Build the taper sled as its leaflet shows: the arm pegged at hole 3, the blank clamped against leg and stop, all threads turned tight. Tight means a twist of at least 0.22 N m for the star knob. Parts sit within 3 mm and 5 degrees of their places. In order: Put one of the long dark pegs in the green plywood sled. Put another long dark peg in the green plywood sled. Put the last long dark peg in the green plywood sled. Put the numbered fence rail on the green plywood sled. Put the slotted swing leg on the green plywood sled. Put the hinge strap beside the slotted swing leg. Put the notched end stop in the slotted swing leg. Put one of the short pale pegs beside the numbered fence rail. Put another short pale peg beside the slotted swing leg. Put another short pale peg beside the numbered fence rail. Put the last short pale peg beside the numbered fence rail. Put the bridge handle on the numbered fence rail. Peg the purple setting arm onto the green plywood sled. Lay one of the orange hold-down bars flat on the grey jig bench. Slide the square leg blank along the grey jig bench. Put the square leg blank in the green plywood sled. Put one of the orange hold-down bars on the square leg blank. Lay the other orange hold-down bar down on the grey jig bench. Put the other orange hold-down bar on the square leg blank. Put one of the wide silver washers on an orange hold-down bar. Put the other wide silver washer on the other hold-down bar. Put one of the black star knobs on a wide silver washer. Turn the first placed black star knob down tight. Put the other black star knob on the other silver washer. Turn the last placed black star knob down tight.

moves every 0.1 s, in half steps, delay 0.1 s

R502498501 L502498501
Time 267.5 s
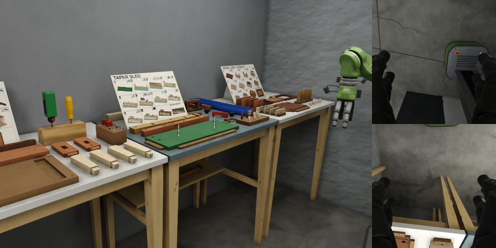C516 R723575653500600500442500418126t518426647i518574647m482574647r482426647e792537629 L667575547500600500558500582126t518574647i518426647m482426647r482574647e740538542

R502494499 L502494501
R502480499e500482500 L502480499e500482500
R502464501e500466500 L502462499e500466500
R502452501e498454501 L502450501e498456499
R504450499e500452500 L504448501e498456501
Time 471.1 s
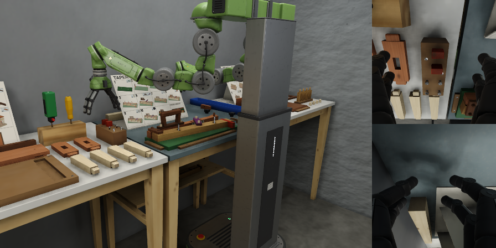C516 R478596718476594476570500428047t518469647i518531647m482519648r482445647e551546682 L407573576500600500572500570126t518574647i518426647m482426647r482574647e479537575

R493504490r500494500
R487506486r500496500
R483508485
R483508485m500499500
R485506485r500499500
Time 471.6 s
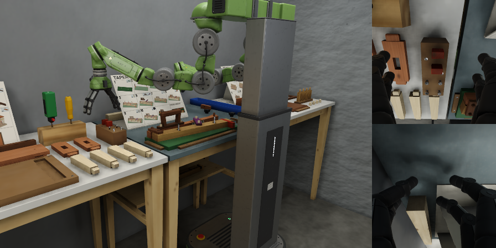C516 R475598715476594476570500428047t518469647i518531647m482510646r482435647e549546681 L407573576500600500572500570126t518574647i518426647m482426647r482574647e479537575

R491506489
R494502492
R497500495
hold
hold
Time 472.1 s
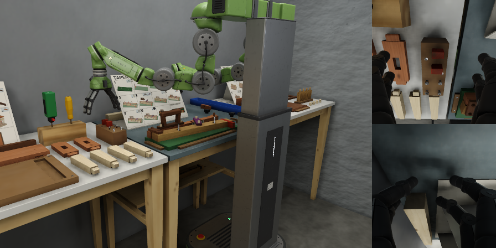C516 R471600712476594476569500428047t518469647i518531647m482510646r482434647e548546680 L407573576500600500572500570126t518574647i518426647m482426647r482574647e479537575

hold
hold
hold
R504498501
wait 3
R497498495
R491500489
R484500483
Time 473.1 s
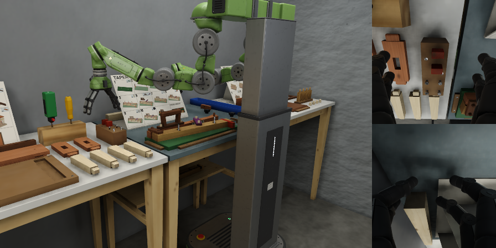C516 R470600712476594476570500428047t518469647i518531647m482510646r482434647e547546680 L407573576500600500572500570126t518574647i518426647m482426647r482574647e479537575

R483500481
R486500484
R493500490
R497498495
hold
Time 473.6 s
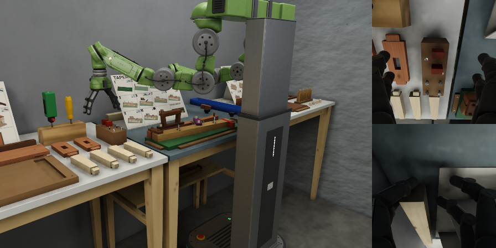C516 R466600708476594476569500428047t518469647i518531647m482510646r482434647e545546679 L407573576500600500572500570126t518574647i518426647m482426647r482574647e479537575

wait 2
Rr500509501
Rr500515503
Rr500515502
Rr500516502
Rr500516501
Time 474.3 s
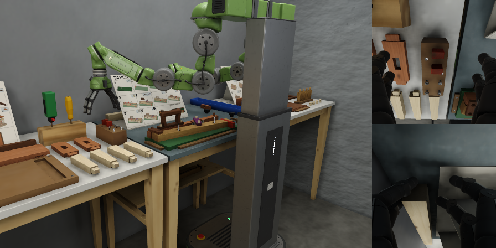C516 R466600708476594476569500428047t518469647i518531647m482510646r482445649e545546678 L407573576500600500572500570126t518574647i518426647m482426647r482574647e479537575

Rr500516500
Rr500512499
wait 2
Rm500496499
Rm500495499
Rm500493498
Rm500488494r500511498
Rm500486494
Rr500512498
Rm500488495
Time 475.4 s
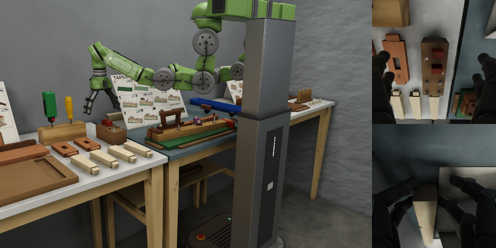C516 R466600708476594476569500428047t518469647i518531647m482509646r482460649e545546678 L407573576500600500572500570126t518574647i518426647m482426647r482574647e479537575

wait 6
R512496508502502499500
R522496517503502497500
R532496528505502495500
R540496536506502493500
R548494543507502491500
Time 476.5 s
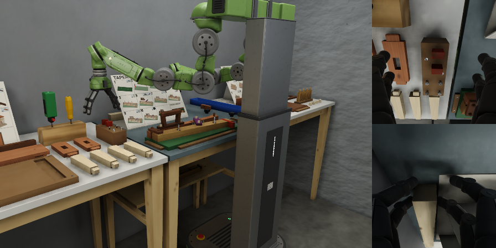C516 R469600711477595478569500427047t518469647i518531647m482509646r482460649e546546679 L407573576500600500572500570126t518574647i518426647m482426647r482574647e479537575

R553494548509502490500
R555494549509502490500
R557494547509504490500
R557494547509504492500
R557496547509502492500
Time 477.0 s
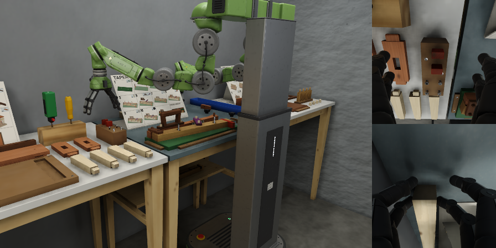C516 R484599725486598487567500426047t518469647i518531647m482509646r482460649e551545682 L407573576500600500572500570126t518574647i518426647m482426647r482574647e479537575

R560496546507500491500
R560494546507502491500
R558498546507502491500
R558496546506502493500
R558496546506502493500
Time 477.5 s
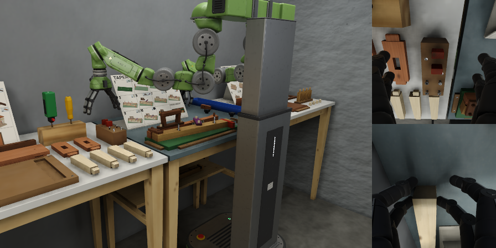C516 R499599738493600494566500425047t518469647i518531647m482509646r482460649e556545685 L407573576500600500572500570126t518574647i518426647m482426647r482574647e479537575

R558496544507500491500
R552496538506500493500
R541496530505502495500
R529496523
R521498514503500497500
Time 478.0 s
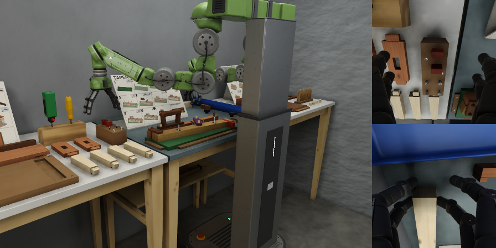C516 R513598749498600499565500424047t518469647i518531647m482509646r482460649e561544688 L407572576500600500572500570126t518574647i518426647m482426647r482574647e479537575

R513498506
hold
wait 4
R501498498
hold
hold
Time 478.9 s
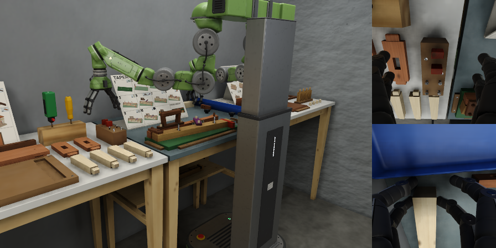C516 R516598751500600500565500424047t518469647i518531647m482509646r482460649e562544689 L407572576500600500572500570126t518574647i518426647m482426647r482574647e479537575

hold
R500498500m500494498r500506500
Rm500499500r500501500
R500498500t500499500i500501500m500501500r500499500
Rt500498500i500502500m500502500r500498500
R500498500t500499500i500501500
R499500502t500501500r500499500
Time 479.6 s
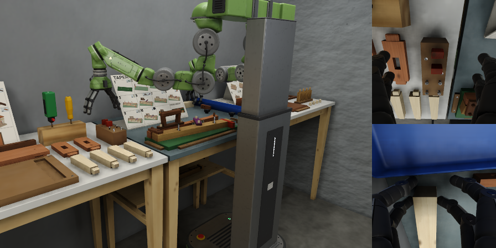C516 R516598751500600500565500424047t518468647i518532647m482511647r482459649e561544689 L407572576500600500572500570126t518574647i518426647m482426647r482574647e479537575

Rm500499499r500501500
R502498501r500502500
R501498502r500504500
R501496502r500505500
R500482500m500498499r500505500
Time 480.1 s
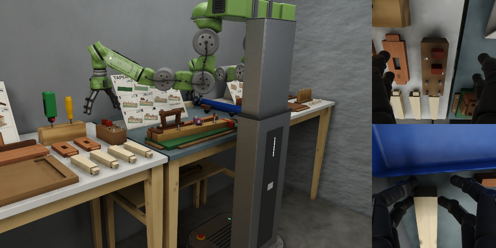C516 R515598752500600500565500424048t518469647i518532647m482512647r482459649e561543690 L407573576500600500572500570126t518574647i518426647m482426647r482574647e479537575

R497466497
R478462483r500504500
R454470464501502502500m500499500
R436482448503504503500i500499500m500506501r500502499e474492476 Le498502501
R428492440503504503500m500513501r500502498
